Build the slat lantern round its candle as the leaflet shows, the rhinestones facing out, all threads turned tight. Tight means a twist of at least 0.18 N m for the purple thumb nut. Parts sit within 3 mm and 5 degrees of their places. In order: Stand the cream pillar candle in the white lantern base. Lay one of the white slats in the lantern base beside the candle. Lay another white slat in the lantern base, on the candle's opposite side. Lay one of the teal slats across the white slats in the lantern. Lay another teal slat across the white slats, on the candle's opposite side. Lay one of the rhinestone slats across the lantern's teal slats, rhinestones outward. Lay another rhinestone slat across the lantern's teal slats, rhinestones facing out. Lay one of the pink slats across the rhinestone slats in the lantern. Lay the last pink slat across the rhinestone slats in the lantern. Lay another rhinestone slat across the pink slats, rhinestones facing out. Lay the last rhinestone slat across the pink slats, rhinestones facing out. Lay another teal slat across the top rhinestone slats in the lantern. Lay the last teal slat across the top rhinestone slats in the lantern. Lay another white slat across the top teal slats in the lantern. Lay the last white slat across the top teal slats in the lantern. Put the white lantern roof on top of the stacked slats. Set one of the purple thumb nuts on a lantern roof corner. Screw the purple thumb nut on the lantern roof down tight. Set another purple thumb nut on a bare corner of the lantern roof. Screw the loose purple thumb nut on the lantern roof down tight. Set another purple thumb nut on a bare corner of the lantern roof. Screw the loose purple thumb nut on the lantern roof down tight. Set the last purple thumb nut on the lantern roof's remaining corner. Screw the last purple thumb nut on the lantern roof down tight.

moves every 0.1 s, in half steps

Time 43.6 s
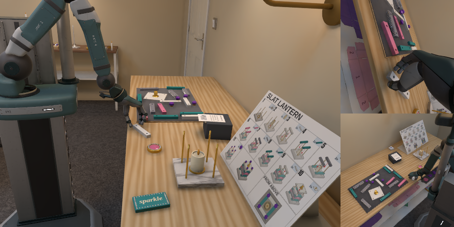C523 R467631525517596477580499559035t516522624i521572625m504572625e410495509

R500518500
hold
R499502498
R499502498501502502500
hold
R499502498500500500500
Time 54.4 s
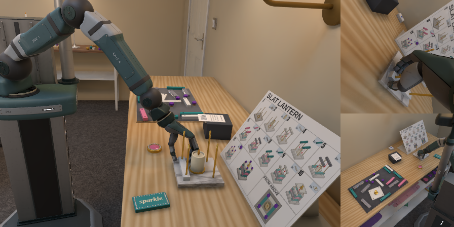C523 R516627454503596472599500510035t515522624i521572625m504572625e426512477

R499460574500488500500
R506464594500484500500i500499500
R513474611500480500500
R514480623500478500500
R510480631500478500500
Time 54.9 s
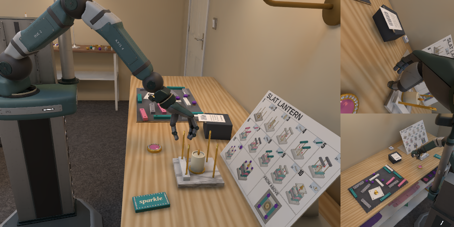C523 R518619480508596473597500526035t515522624i521572626m504572625e423506489

R505482631500478500500
R500484630500478500500
R494482632500476500500
R488482631500476500500
R482482630500478500500
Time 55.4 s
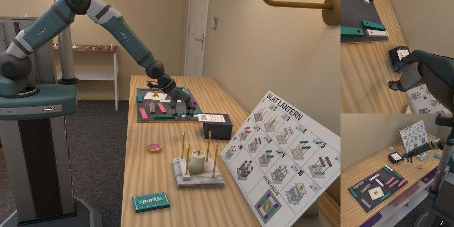C523 R517614514513596475588500547035t515522624i521572626m504572625e421504502

R478484621501480502500
R477486612501482502500
R476488598502482499500
R479488581502486499500
R486492549500492500500
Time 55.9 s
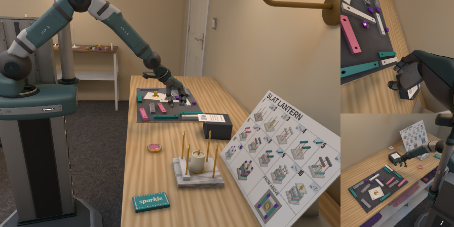C523 R512610542517596478579500561035t515522624i521572626m504572625e417502512

hold
hold
hold
hold
B499500501
B490500511
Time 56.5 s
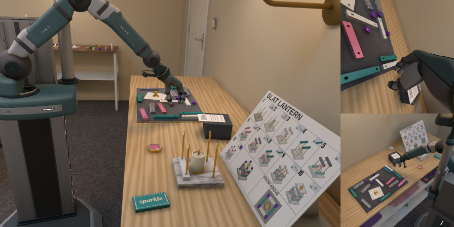C523 R511610544517596478578500562035t515522624i521572626m504572625e417502513

B475499527
R497500507 B462499542
B456498547
R499498498500500500500 B460498543
B473499529
